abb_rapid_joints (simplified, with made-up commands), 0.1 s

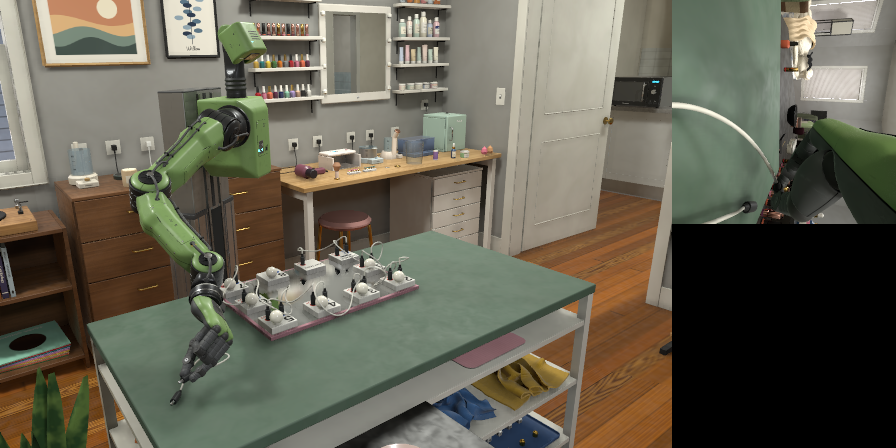R joints -20 72 66 -35 36, 340 -810 886, -22 -79 -58, 94 -32 8, 1, tips 14 35 124, 16 57 126, 7 44 66, -10 43 58. Torso joints 691. Base. Camera 843 -1531 1415, -29 91 -29, 96 29 -2
MoveAbsJ [-19.6,72.5,65.5,-34.8,35.8], v10, fine, tool0;
g_MoveTo 0.7;
Set_thumb [13.9,34.8,124.3];
Set_index [15.8,57.2,126.3];
Set_middle [6.8,43.8,65.7];
Set_ring [-10.3,42.5,57.9];
Set_torso [690.6];
Set_base [0.0,0.0,0.0];

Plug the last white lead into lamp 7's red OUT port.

MoveAbsJ [-18.8,72.0,65.0,-34.5,34.8], v200, fine, tool0;
g_MoveTo 0.0;
Set_thumb [15.1,41.4,122.3];
Set_index [16.9,49.5,124.0];
Set_middle [6.7,43.8,65.8];
Set_ring [-10.5,42.2,57.1];
Set_torso [718.2];
